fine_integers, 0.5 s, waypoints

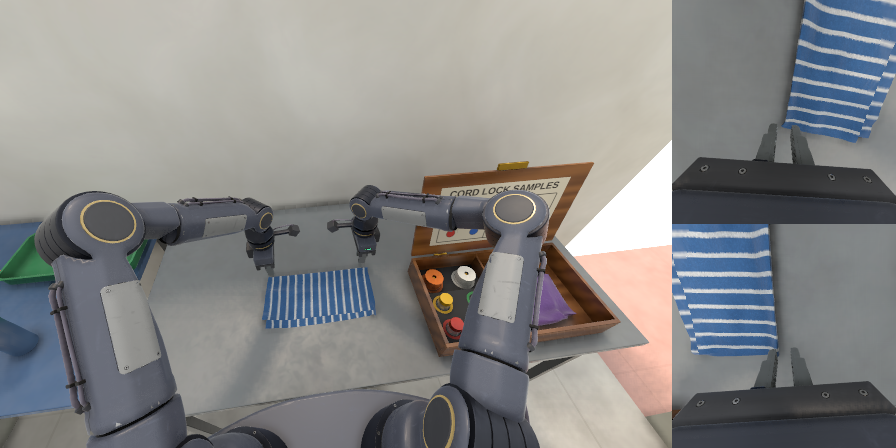R 538 -155 860, 0 0 -100, 100 3 0, 18. L 533 118 860, 0 0 -100, -100 -3 0, 18. Base. Head -8 47. Camera 53 -11 1545, 67 -9 -73, -14 -99 0
53779,-15548,85974,-21853,-22522,-35,1810,53322,11798,85977,-22542,21825,-26,1834,0,0,0,-1384,8214

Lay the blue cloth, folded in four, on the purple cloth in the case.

54323,-10963,86789,-14827,-27660,-52,5610,43879,7170,86807,-27678,14881,-66,5634,2,2,0,-1408,8207
